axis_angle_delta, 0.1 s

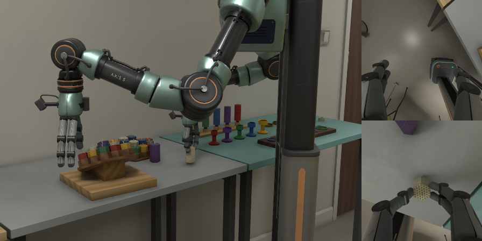R 223 -311 65, 0 0 -100, -31 -95 0, 28, tips 0 -23 145, 12 23 146, -12 23 146. L 496 411 248, 0 0 -100, 0 -100 0, 126, tips 0 75 145, 12 -74 147, -12 -74 147. Base. Camera 206 1664 608, 3 -98 -22, -100 -3 1

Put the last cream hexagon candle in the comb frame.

right position: 2.1 -1.4 2.7; rotation: 0.17 -0.18 -0.97 2.6; gripper: 1.3; thumb: 0.0 1.7 -0.7; index: 0.0 -1.5 -0.5; middle: 0.0 -1.4 -0.4
left position: 0.0 0.0 0.0; rotation: 0.49 0.87 0.00 0.1
base: 0.0 0.0 0.0
